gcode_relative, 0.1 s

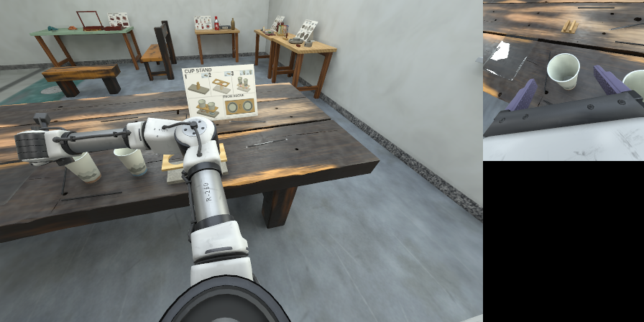R 813 459 182, 71 41 -58, 51 -86 0, 110. Base. Camera 251 -17 562, 71 -15 -69, -21 -98 0

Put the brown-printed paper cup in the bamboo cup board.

G91 G1 X1.0 Y2.7 Z-1.8
